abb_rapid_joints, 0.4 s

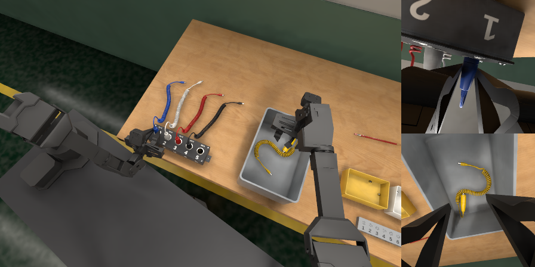R joints 31 31 60 0 90 20, 492 -215 179, -1 -1 -100, -18 98 0, 56. L joints 80 24 131 -78 74 153, 300 218 67, 91 23 -34, -24 97 2, 19. Camera 145 -146 849, 29 25 -92, 58 -81 -4
T_ROB_R: MoveAbsJ [30.5,30.5,60.4,0.0,89.6,20.0], vmax, fine, tool0;
T_ROB_R: g_MoveTo 56.4;
T_ROB_L: MoveAbsJ [79.7,24.4,130.6,-77.6,73.6,153.0], vmax, fine, tool0;
T_ROB_L: g_MoveTo 19.5;

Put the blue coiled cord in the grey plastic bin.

T_ROB_L: MoveAbsJ [78.7,24.2,123.0,-67.9,80.5,147.0], vmax, fine, tool0;
T_ROB_L: g_MoveTo 9.5;
